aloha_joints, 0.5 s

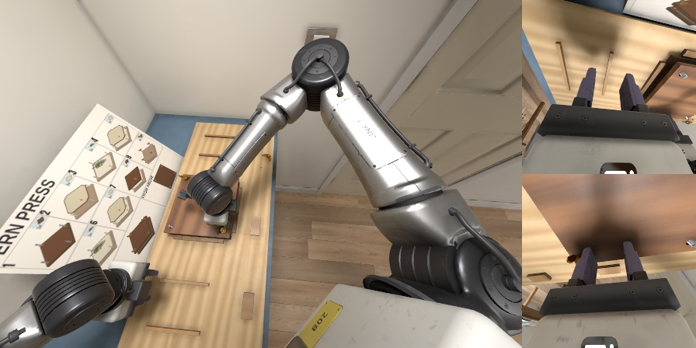R joints 101 22 -116 121 88 -66 51, 392 -51 81, 0 0 -100, 71 -70 0, 44. L joints 93 52 -102 135 84 -81 129, 364 194 114, 0 0 -100, 71 -71 0, 40. Torso joints 293. Base. Camera 210 -41 604, 36 -31 -88, -65 -76 0
[1.622, 0.902, -1.788, 2.356, 1.469, -1.422, 2.245, 0.43, 1.762, 0.392, -2.021, 2.106, 1.533, -1.156, 0.888, 0.46, 0.293, 0.000, 0.000, 0.000]

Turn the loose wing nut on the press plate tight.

[1.621, 0.902, -1.789, 2.359, 1.468, -1.423, 2.247, 0.43, 1.755, 0.380, -2.019, 2.232, 1.476, -1.168, 1.034, 0.46, 0.293, 0.000, 0.000, 0.000]
